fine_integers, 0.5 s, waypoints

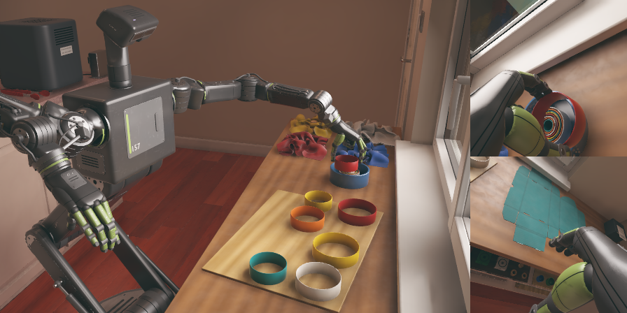R 300 -411 236, 0 0 -100, 100 0 0, 96, tips 15 -12 123, 21 106 124, 4 106 125, -13 107 122, -28 104 102. L 541 520 106, 0 -1 -100, -90 -44 1, 75, tips 15 -2 125, 24 -92 125, 7 -92 125, -11 -42 56, -22 -42 51. Base. Camera 949 -957 728, -46 80 -38, 87 50 -1
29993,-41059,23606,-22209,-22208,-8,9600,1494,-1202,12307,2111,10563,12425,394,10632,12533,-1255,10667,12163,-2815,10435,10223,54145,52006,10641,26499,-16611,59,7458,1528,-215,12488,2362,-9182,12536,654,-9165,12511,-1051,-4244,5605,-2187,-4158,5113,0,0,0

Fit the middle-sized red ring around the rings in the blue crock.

29985,-41034,23620,-22205,-22206,-4,9600,1492,-1200,12307,2113,10562,12425,393,10631,12533,-1256,10665,12164,-2816,10434,10224,54242,57004,8978,26990,-15955,25,6002,1578,-1330,12551,2333,-8692,12568,650,-8572,12493,-1074,-4271,5569,-2145,-4155,5113,-7,4,0
